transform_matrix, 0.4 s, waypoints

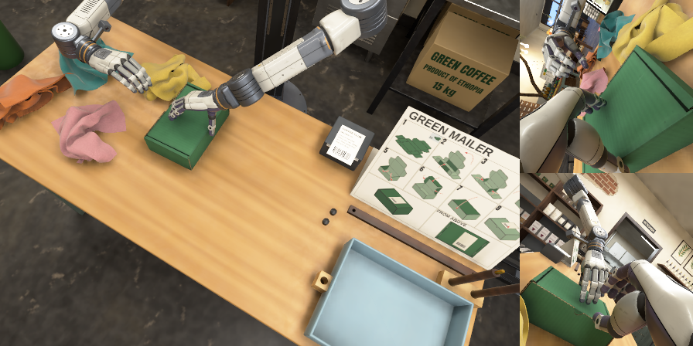R 495 -358 138, 30 65 -69, 24 65 72, 32, tips 15 23 124, 21 70 126, 4 70 125, -12 71 122, -27 73 110. L 557 -208 78, 29 -26 -92, 34 93 -16, 96, tips 15 10 124, 21 -102 125, 4 -104 125, -13 -104 122, -28 -103 103. Base. Camera 1080 -24 884, -43 2 -90, -10 99 7
right matrix: -0.921 0.243 0.304 0.495 0.387 0.652 0.652 -0.358 -0.040 0.719 -0.694 0.138; gripper: 0.032; thumb: 0.015 0.023 0.124; index: 0.021 0.070 0.126; middle: 0.004 0.070 0.125; ring: -0.012 0.071 0.122; little: -0.027 0.073 0.110
left matrix: -0.896 0.336 0.292 0.557 0.263 0.929 -0.260 -0.208 -0.359 -0.156 -0.920 0.078; gripper: 0.096; thumb: 0.015 0.010 0.124; index: 0.021 -0.102 0.125; middle: 0.004 -0.104 0.125; ring: -0.013 -0.104 0.122; little: -0.028 -0.103 0.103
base: 0.000 0.000 0.000

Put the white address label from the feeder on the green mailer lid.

right matrix: -0.921 0.242 0.305 0.495 0.387 0.651 0.652 -0.358 -0.041 0.719 -0.694 0.138; middle: 0.004 0.070 0.126
left matrix: -0.895 0.336 0.294 0.569 0.266 0.930 -0.252 -0.176 -0.359 -0.147 -0.922 0.123; gripper: 0.095; index: 0.021 -0.104 0.125; little: -0.028 -0.104 0.103
